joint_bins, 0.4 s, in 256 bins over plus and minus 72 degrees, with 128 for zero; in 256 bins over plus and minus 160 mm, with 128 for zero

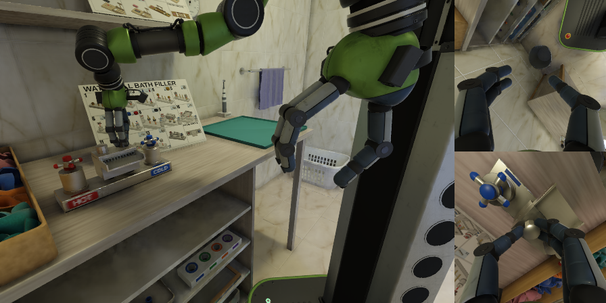R joints -14 23 61 -36 -90 -79, 592 -150 129, 0 6 -100, -9 99 6, 17, tips 0 -18 144, 12 16 146, -12 17 146. L joints 0 -44 136 0 -110 -1, 209 221 202, 38 0 -93, -93 0 -38, 60, tips 0 39 145, 12 -38 146, -12 -38 146. Torso joints 836. Base. Camera 325 449 314, -4 -93 -36, -100 5 -2

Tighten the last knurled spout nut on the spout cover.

134 142 105 163 103 205 4 128 128 128 128 128 128 128 128 128 128 128 128 128 128 128 122 128 128 128 128 128 128 128 128 128 128 128 128 128
